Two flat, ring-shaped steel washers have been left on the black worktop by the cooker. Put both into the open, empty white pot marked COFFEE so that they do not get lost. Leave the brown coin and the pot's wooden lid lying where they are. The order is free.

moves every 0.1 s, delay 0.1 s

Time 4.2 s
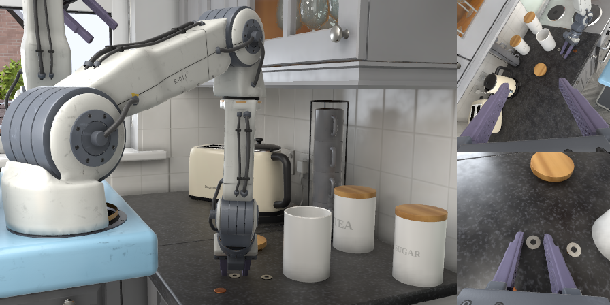C508 R504606497498569572600500502032e501488446 L428478532573568497459541419080e418438470

hold
hold
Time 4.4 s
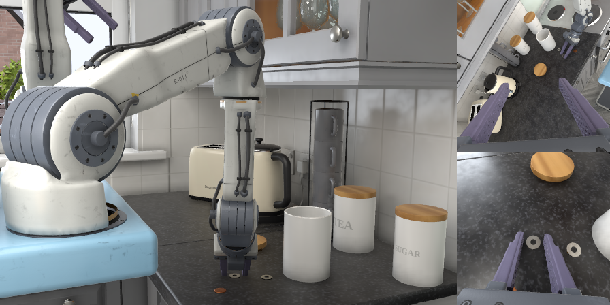C508 R504606497498569572600500502026e501488446 L428478532573568497459541419080e418438470

hold
hold
hold
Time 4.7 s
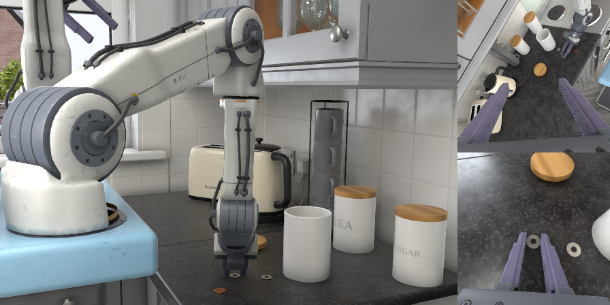C508 R504606497498569572600500502022e501488446 L428478532573568497459541419080e418438470

R500492500
R501481500
R503464501500501500500
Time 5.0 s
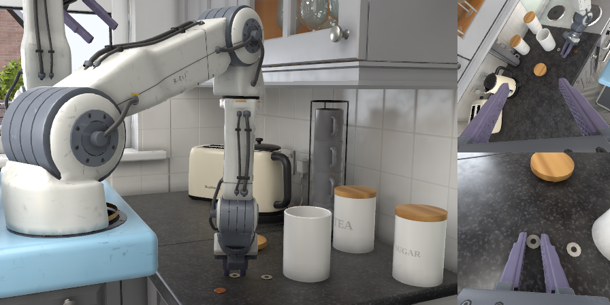C508 R504605497498570572600500502022e501488446 L428478532573568497459541419080e418438470

R506452501499502500500
R512443502499504500500
